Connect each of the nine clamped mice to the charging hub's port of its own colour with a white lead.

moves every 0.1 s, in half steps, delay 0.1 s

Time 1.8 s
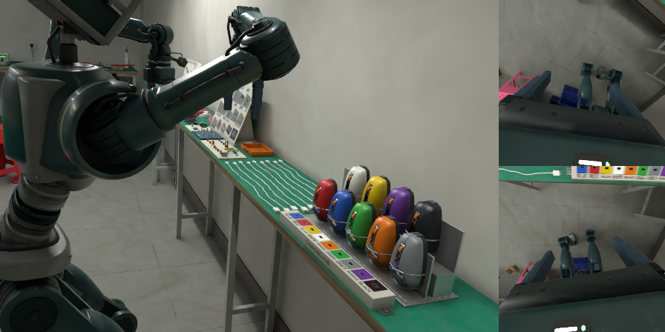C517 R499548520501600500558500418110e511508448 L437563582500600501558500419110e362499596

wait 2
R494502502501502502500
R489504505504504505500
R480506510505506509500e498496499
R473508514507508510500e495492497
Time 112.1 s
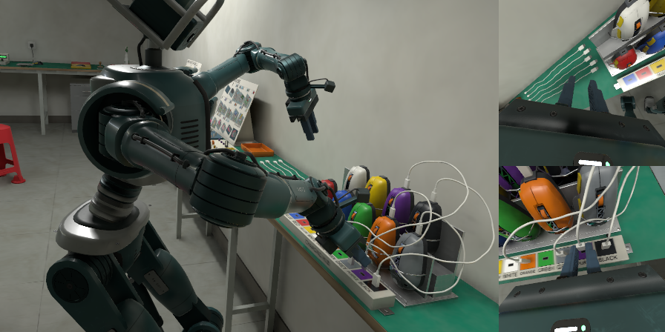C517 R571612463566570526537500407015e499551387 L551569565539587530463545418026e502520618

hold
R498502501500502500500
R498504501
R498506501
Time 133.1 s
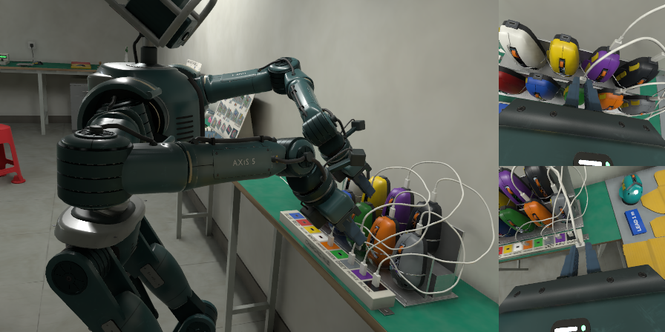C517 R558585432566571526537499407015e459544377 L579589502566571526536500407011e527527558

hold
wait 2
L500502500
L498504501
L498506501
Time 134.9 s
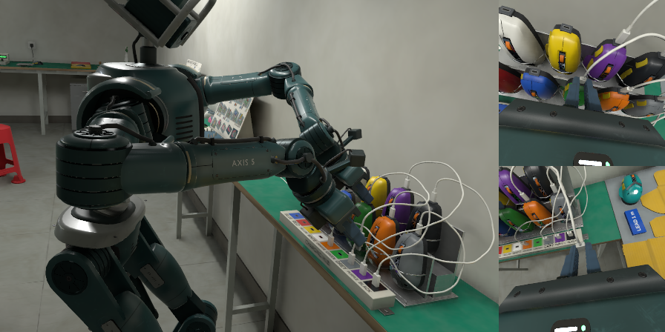C517 R557586432566571525537499407015e459544377 L579593502567569527537499407011e527531557

L500498500
L500496500
hold
hold
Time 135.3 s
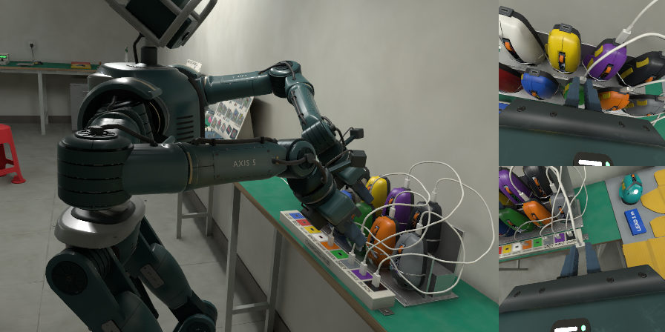C517 R558586432566571525537499407015e459544377 L579593502566571526537500407011e527529557

L500496500500500500515
hold
hold
hold
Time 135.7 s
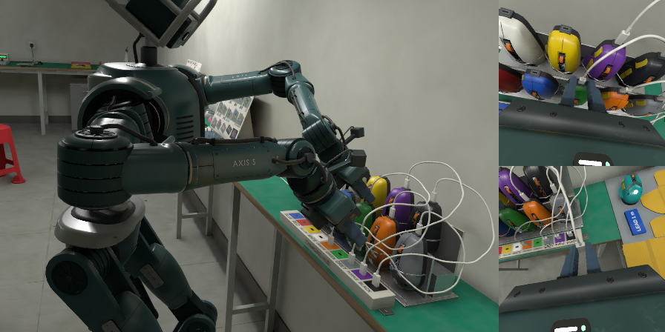C517 R558586432566571525537499407015e459544377 L579593502565571526537500407025e527529558

L496498499
L491492497
L484484494
R501500502 L475474493
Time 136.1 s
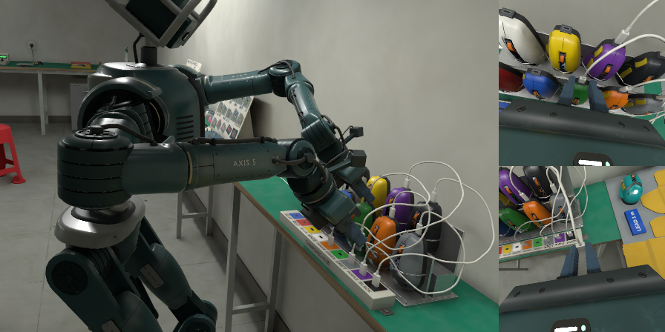C517 R558586432566571525537499407015e459544377 L578592502565571526537500407026e527529558

R500504513 L465466502502504501500
R498508528 L460464518506508507500
R495516547502502499500 L463468544510512512500
R493522567 L466472567513516515500e492466571
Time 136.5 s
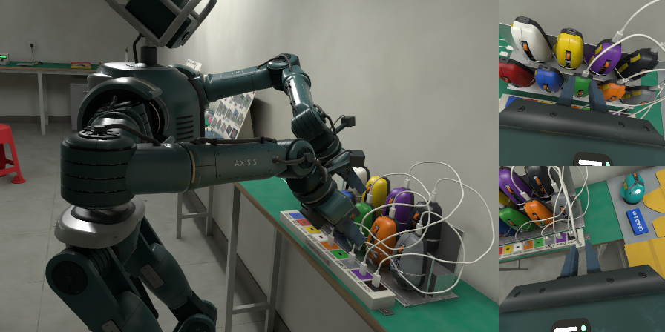C517 R557587435566571526537499407015e460544378 L571586503565572525534502406026e526524560

R491528582500500500500e555488515 L467478585514518519500e486464588
R489530591 L466480598516522520500
R491530595 L468484603519522521500
R489532597 L469484605519522521500
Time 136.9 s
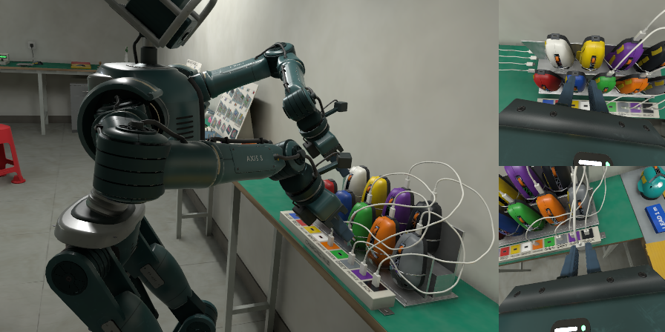C517 R556592450566571526536500407015e471542381 L564580518560577524520515403026e523518577

R494532592 L468484601517522522500
R497532588 L468482601517524522500e456488597
R507534581 L468482603517524522500e447490597
R521536569 L470482603518522520500
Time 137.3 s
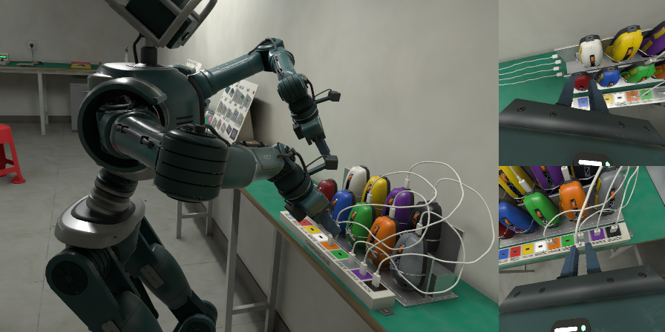C517 R554598468566571526537500407015e489544389 L558577537553581524503527404026e516515599

R529538554e556518548 L470482603518522520500
R533540540e546518543 L468480603519524521500
R528536525e530520531 L471482598516522520500
R518532511e515520516 L475484585514518519500
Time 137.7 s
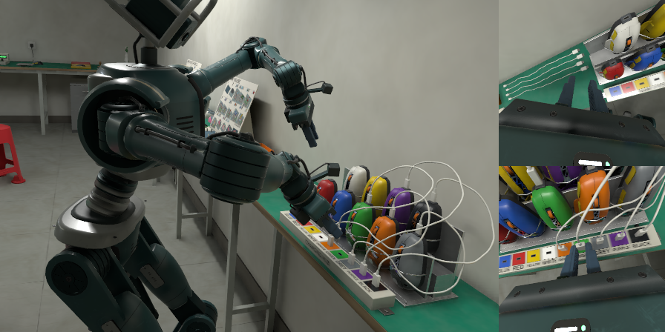C517 R560607482565571526537500407015e501548399 L551572561544586527479539410026e503516618

R510524505e510512512 L478488567513514515500
R505516503 L485492546509510510500
L492496528506506505500
hold
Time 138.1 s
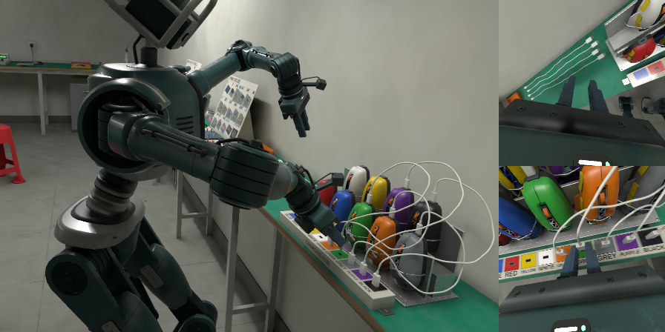C517 R562612484565571526537500407015e504551402 L546570576538588529466543416026e493520628

hold
hold
R500502500499502498500
R500504500
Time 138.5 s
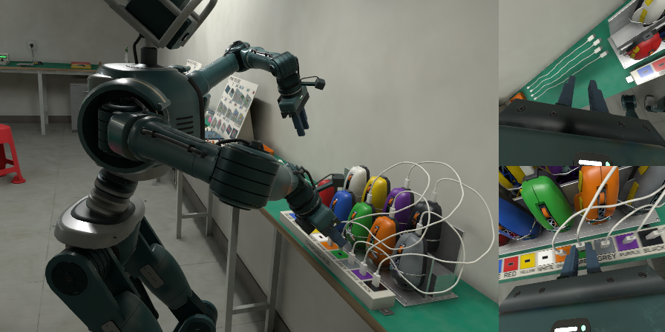C517 R562612484565571526537500407015e504551402 L546570577538588530464543417026e492521629

R501508502
R501510502
R499514502
R498516501
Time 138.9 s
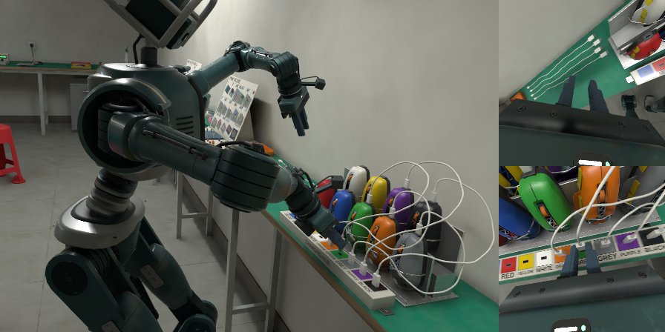C517 R563613484566571525536500407015e504552403 L546570577538588530464544417026e493520629

R500516500
R500518500
R498520499500502500500
R498526499
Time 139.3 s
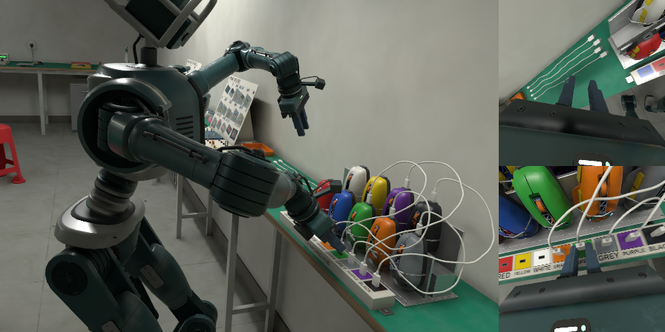C517 R563616484567570525536500407015e504554403 L546570577538588530464544417026e493520628

R498526499
R498526499
R498514499
R499508498
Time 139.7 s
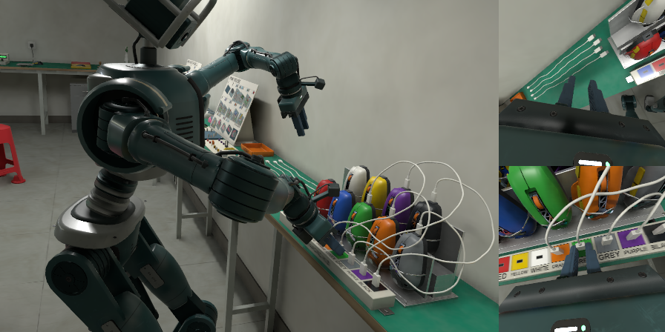C517 R562617484568569525535499406015e504556403 L545570577538588530464544417026e493520628

R500502500
R500498500
R500496500
hold
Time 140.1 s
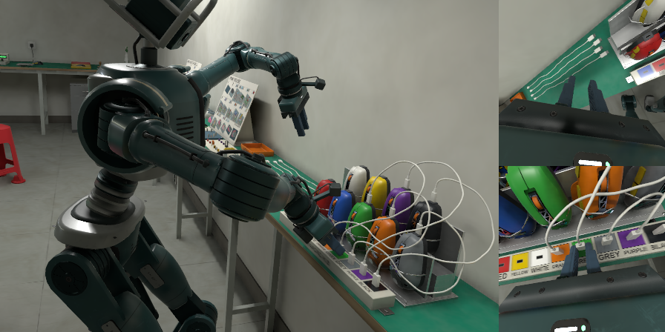C517 R563617484567570525535500406015e504556403 L546570577538588530464543417026e493521629

hold
R500496500500500500513
hold
hold
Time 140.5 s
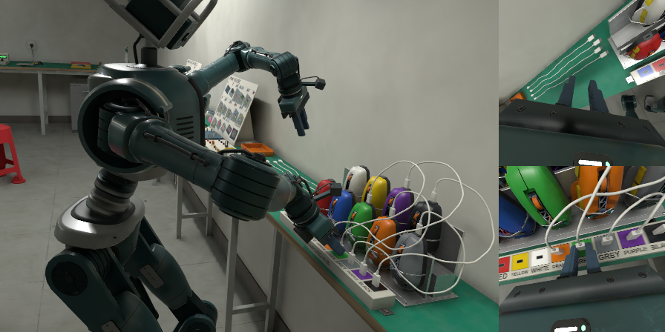C517 R563617484566571525535500406015e504555403 L546570577538588530464543417026e493520629

hold
R498498499 L500500500501502502500
R493492496 L501500502503504503500
R483482492 L501500502504506505500
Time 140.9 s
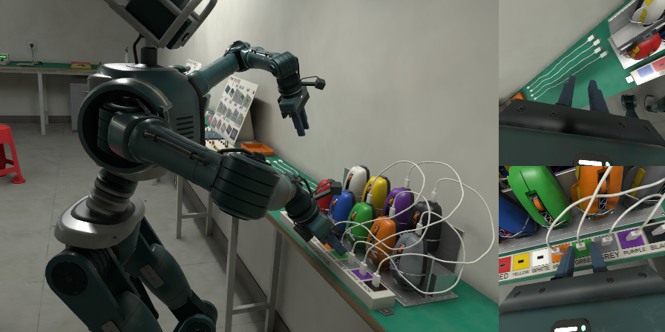C517 R562617484567570525535500406028e504555403 L546570577537588530464543417026e493520628

R474472489498498501500e487476483 L498500501506508507500
R467460487497496503500e485466484 L498500501509510510500
R462450484492494507500e484456480 L498500501510514512500
R463444482487492512500e483446484 L499500502510516514500e503494497
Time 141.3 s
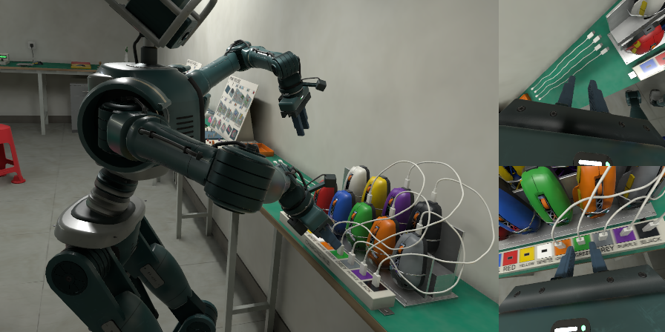C517 R557611482566571525536499407028e501550400 L545570577535588532457545422026e494519628

R467440481482490516500e487434491 L499500502512516513500
R471436479477486519500 L498500501512514513500
R473434479473484523500 L498500501512514513500
R473434479472482525500 L498500501512516513500
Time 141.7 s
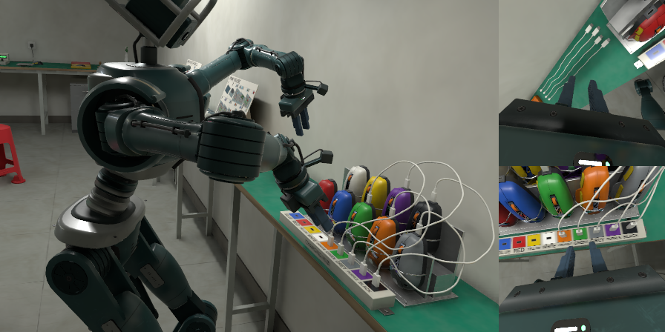C517 R550599478557580520543492410028e498538397 L545570578530589535445546431026e495518626

R473434479472482525500 L499500502512516513500
R473432479474482524500 L499500502510516514500
R473432479473484523500 L499500502510516514500
R473436481475484522500 L498500501510514514500
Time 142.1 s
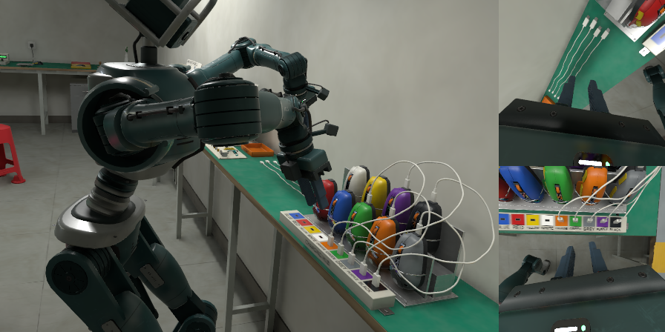C517 R545585474541591510556483419028e496526399 L545570578525588539433545442026e497517624

R476442484477486521500e498454521 L498500501510512512500
R483454486482488516500e499464519 L500500500509510508500
R489468491486492510500 L501500502506508507500
R494482493493496506500
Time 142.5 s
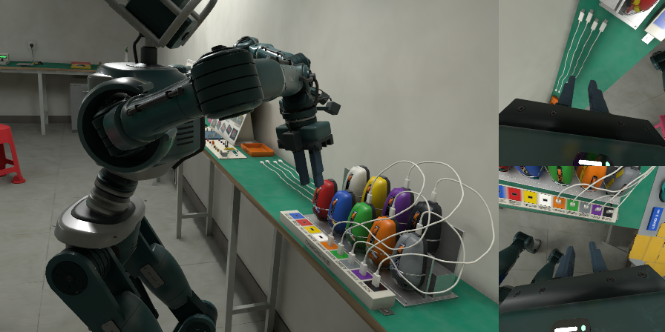C517 R540573470528596498566479428028e496518402 L545570578522588543424543451026e499516621

hold
hold
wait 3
R501502502
hold
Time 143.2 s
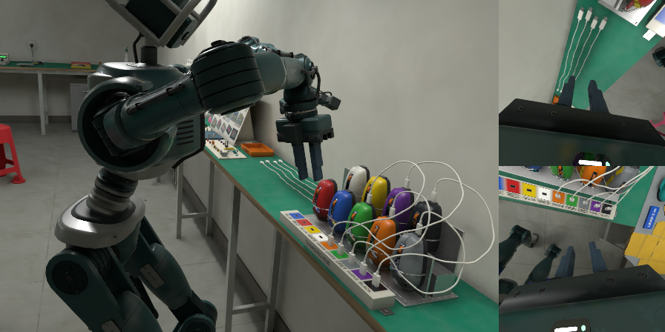C517 R539571469525597496568479430028e496517403 L545570578521587544423542453026e499516621

hold
hold
B500502503
B501506510
R501500502498500501500 B502512521
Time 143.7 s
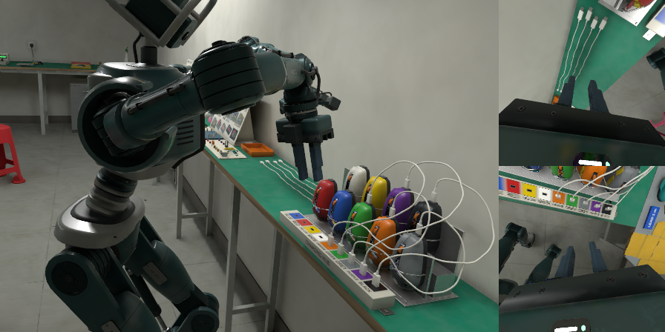C517 R539571470525597496568479430028e496517403 L544570579521587544423542453026e499516622

B503518533
R501500502 B504524544
B505529553
B505532559
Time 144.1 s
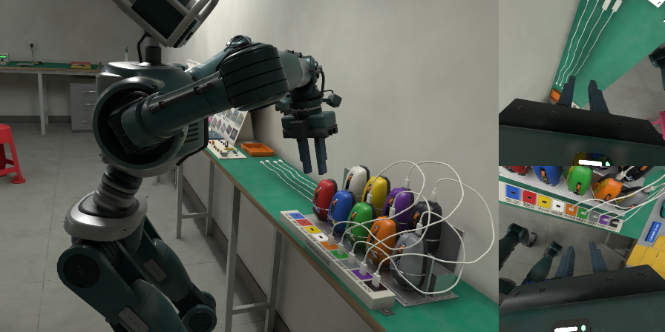C517 R544571486525597498574479436028e507517416 L540570594517587546427542446026e491516633

B505535565
B505537567
B506538568
B506537567
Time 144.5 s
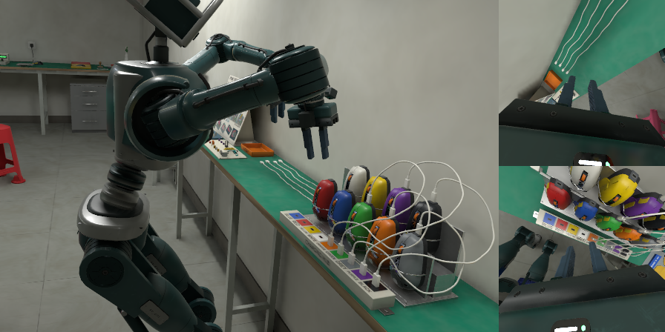C517 R549571520525597502584479451028e526517445 L526570626508587548438542434026e470516655

B505534564
B504532559
B504528551
B504523542
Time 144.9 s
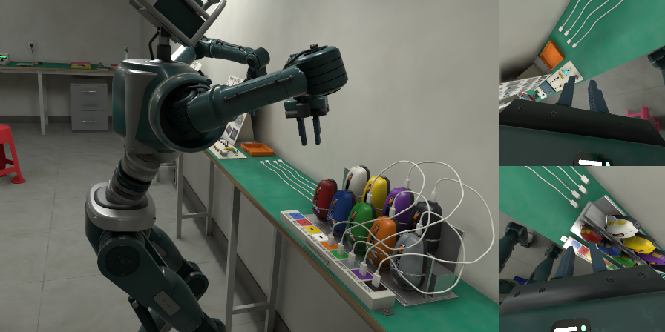C517 R548571555525597506592479467028e539517477 L505570655499587548451542424026e446516674

B503517531
B502511520
B501504509
hold
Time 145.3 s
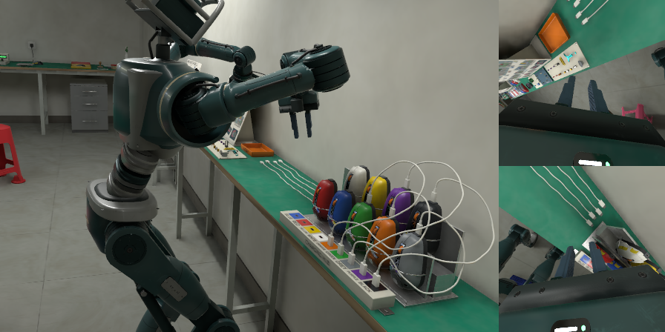C517 R545571574524597509595479476028e543517495 L493570669495588548459542419026e432516681

R501500498
hold
hold
hold
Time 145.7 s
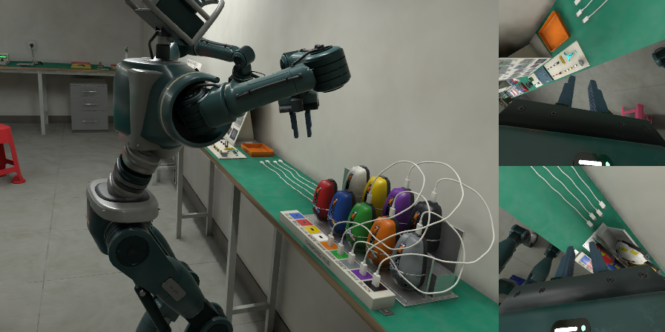C517 R545571573524597509595479477028e544517495 L493570669495587548459542419026e431516681

hold
R502506501496498501495 L504506501501502502495
R505514503492496500500 L509514503502506506500
R509524503486492502500 L517526509502510512500
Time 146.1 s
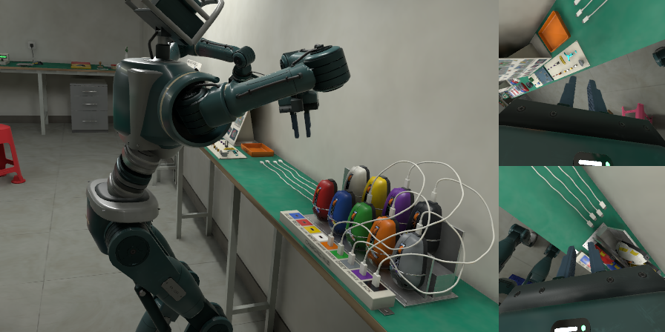C517 R545572574523597508595479478023e544517495 L493570669494587549458542420021e432516681

R512534505480490504500 L524536512503512516500
R516542506474486504500 L531546514503516518500
R519550507468484505500 L538552516502520520500
R519552509468484505500 L539554518502522522500
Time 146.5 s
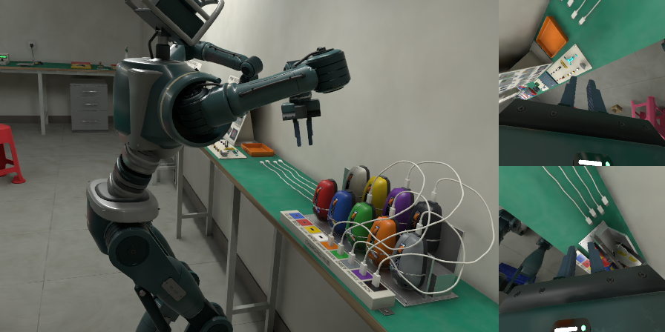C517 R548579575521598494597478489023e546518503 L498578671489585551446538425021e439518681

R519552509468484505500 L539554518505522524500
R521550506468484503500 L539554518504520522500e557516481
R521548506468484503500e501516566 L541552517504520522500
R521548508468484505500e498520570 L541554517502522522500
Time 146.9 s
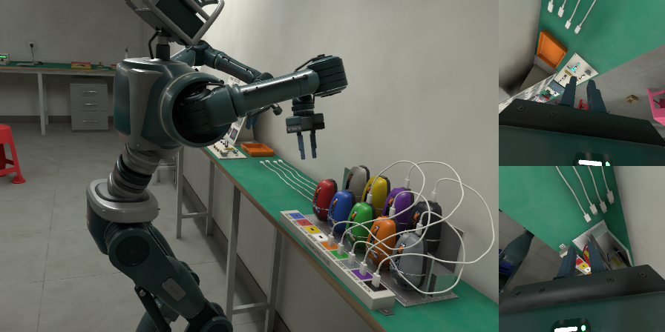C517 R553590577520594474598481505023e548523516 L506590675482582555430528435021e450522678

R521548508468484505500 L538554516502522522500
R519548509470484505500 L538554516504520522500
R519546509470482503500 L539552518504520522500
R521548508470484503500 L537552518504520522500
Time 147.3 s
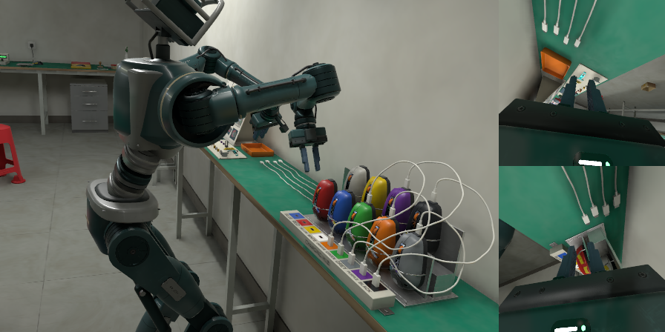C517 R557600578521587455597487520023e547528531 L514601678477577559417516447021e462527674

R521550508470484505500 L532554518504520520500
R520550503474486504500 L524552518503516516500
R515550495478488502500 L513550517502514514500
R512548490482490501500 L505546517501510510500
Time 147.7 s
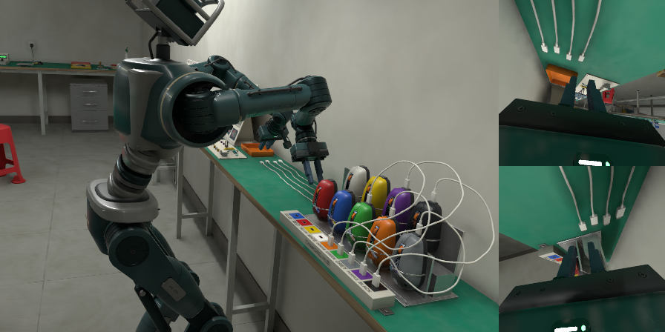C517 R561610579524576440595496532023e544537543 L520612682474573564409505458021e470535669

R509542487486492502500e492524521 L500540515500508508500
R505532490492496502500e495516512 L499528511
R504520493496498501500 L499518504501504502500e495518506
R501510496 Le497516505
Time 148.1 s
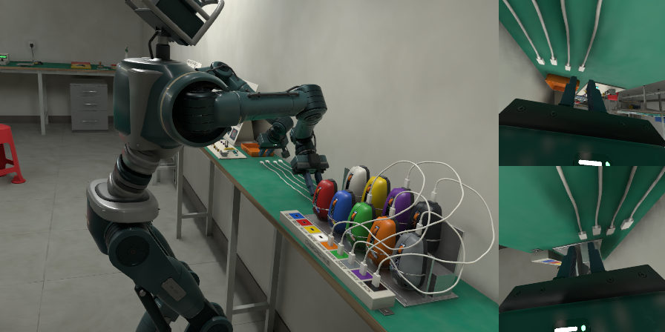C517 R563618577526571435593500536023e543543548 L520619685473571565407500462021e473541668

L498504501
hold
hold
hold
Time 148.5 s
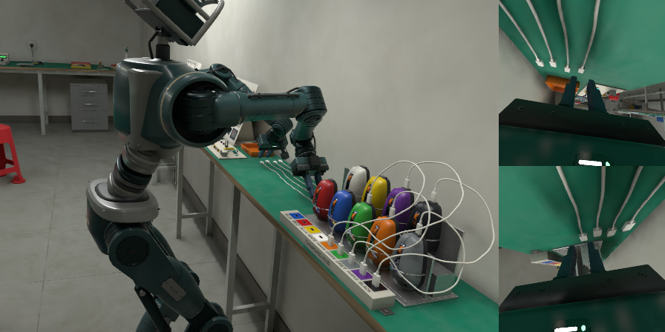C517 R563619577526571434593500537023e543544548 L520621685474571566407500463021e472543668

hold
hold
R501500498
hold
R500500500
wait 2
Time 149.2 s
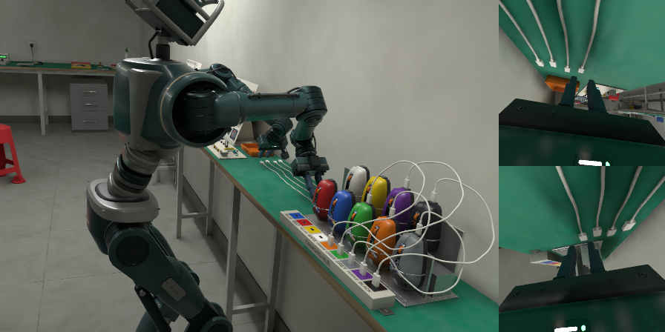C517 R563619576526571434593500537023e543544547 L520621685474571566407500463021e472543668

R503504495 L499504504
R506508492 L498508509
R509512487 L498516513
R509516483499502498500 L499520517
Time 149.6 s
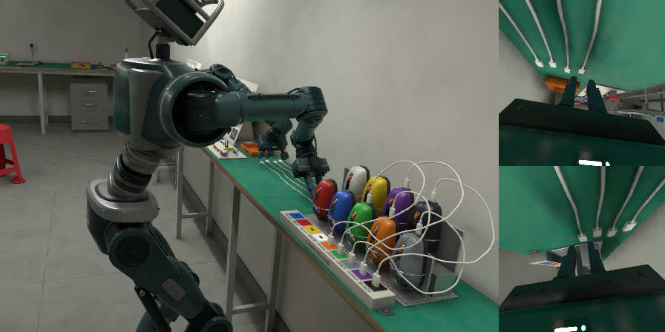C517 R564620575526571434593500537023e543544547 L520622686474571566407500463021e472543669

R509520483 L496522516502502499500
R507520488500502500500 L497520511
R504518493 L498518507
R503516495 L499516504e499516504
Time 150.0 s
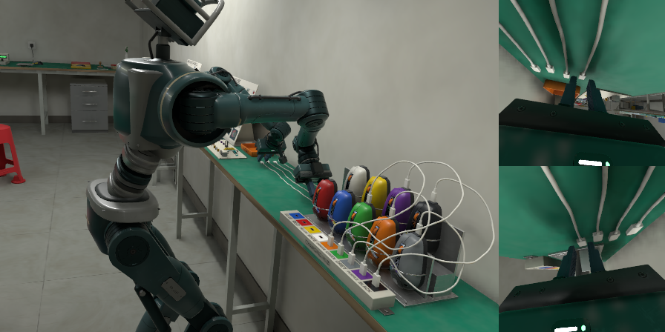C517 R565624572525571434593500536023e544547545 L519626689475570566407500464021e472546669

R501512498e502506499 L501512502e495520506
R499508498e501502502 L499508502e492520507
Le497508503
R500504500
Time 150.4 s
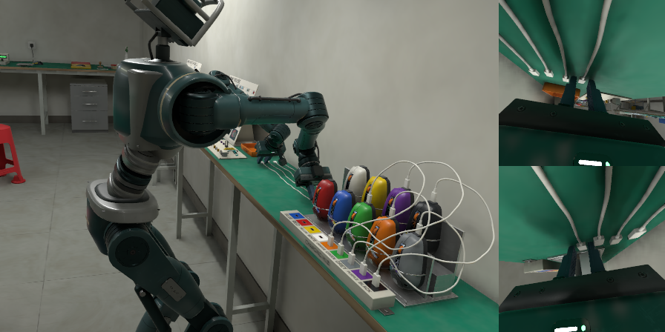C517 R566626572525571434593500536023e544548545 L519628689475570566407500464021e471549670

L501504502
R500504500500500500477 L501504502500500500479
hold
hold
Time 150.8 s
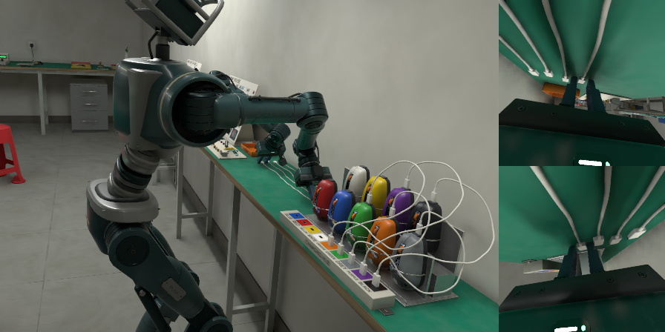C517 R566626572526570434593499536016e544548545 L519628689474570566407500464014e471549670

hold
hold
hold
R496496501 L500496500499500498500
R494488502 L499488498
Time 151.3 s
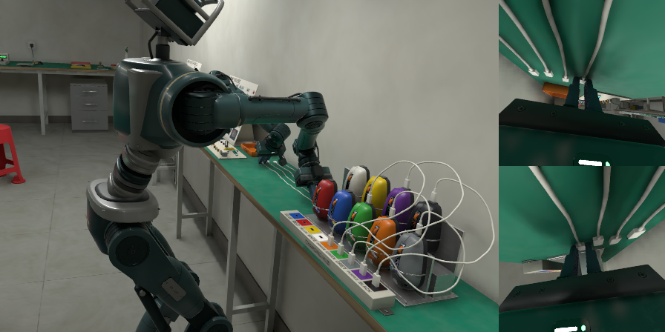C517 R566626572526570434593499536015e544548545 L519628689474570566407500464011e471549670

R495472504504502501500 L500472494499498496500
R495458504506504500500 L500458487498494494500
R492446502512506497500 L500446479498490492500
R489442497516508497500 L498438471497488488500
